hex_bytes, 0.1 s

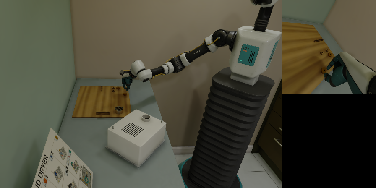R -49 690 1321, 0 100 0, -55 0 84, 3, tips 16 33 122, 17 59 123, 6 43 72, -10 40 65, -21 39 58. Base. Camera 761, 4 48 88, 100 -8 0

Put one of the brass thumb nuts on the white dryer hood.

7F28388477FD7FC82AC6B800800800800800800800800800800800800800800800800800800
